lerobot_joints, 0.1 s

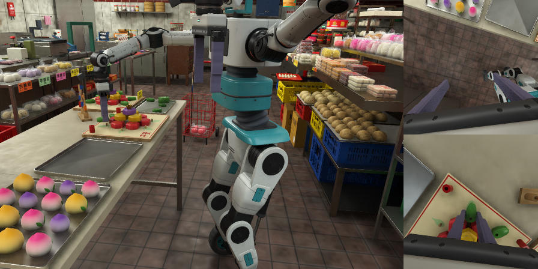R joints 91 28 -111 60 -79 73 24, 589 -246 53, -1 0 -100, 9 -100 0, 30. L joints 9 117 8 114 122 -94 25, 326 407 323, 0 0 -100, 0 -100 0, 128. Torso joints 379. Base. Camera 582 1174 467, -29 -90 -34, -95 30 2
{"right_j1.pos": 90.5, "right_j2.pos": 28.5, "right_j3.pos": -110.8, "right_j4.pos": 60.0, "right_j5.pos": -78.6, "right_j6.pos": 72.9, "right_j7.pos": 24.5, "right_grip.pos": 24, "left_j1.pos": 9.0, "left_j2.pos": 117.2, "left_j3.pos": 8.2, "left_j4.pos": 113.5, "left_j5.pos": 121.7, "left_j6.pos": -94.4, "left_j7.pos": 24.7, "left_grip.pos": 100, "t1.pos": 378.5, "forward.pos": 0.0, "left.pos": 0.0, "turn_left.pos": 0.0}

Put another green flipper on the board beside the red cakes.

{"right_j1.pos": 90.2, "right_j2.pos": 28.8, "right_j3.pos": -110.9, "right_j4.pos": 60.4, "right_j5.pos": -79.0, "right_j6.pos": 72.1, "right_j7.pos": 24.8, "right_grip.pos": 23, "left_j1.pos": 9.1, "left_j2.pos": 117.1, "left_j3.pos": 8.2, "left_j4.pos": 113.5, "left_j5.pos": 121.7, "left_j6.pos": -94.4, "left_j7.pos": 24.7, "left_grip.pos": 100, "t1.pos": 378.6, "forward.pos": 0.0, "left.pos": 0.0, "turn_left.pos": 0.0}
